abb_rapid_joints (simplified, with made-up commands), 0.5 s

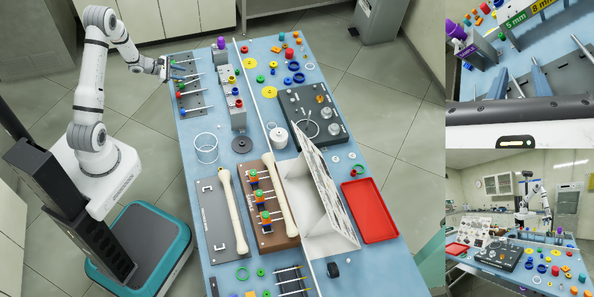R joints -17 46 116 -104 53 4, 632 -3 125, 58 -63 -51, -81 -46 -36, 36. Torso joints 614. Base. Camera -402 -901 1466, 47 32 -82, 50 -86 -5
MoveAbsJ [-17.4,46.2,116.1,-104.0,53.4,4.5], v10, fine, tool0;
g_MoveTo 36.1;
Set_torso [613.9];
Set_base [0.0,0.0,0.0];

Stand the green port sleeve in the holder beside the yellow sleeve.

MoveAbsJ [-20.1,48.7,119.6,-115.3,55.9,-3.9], v100, fine, tool0;
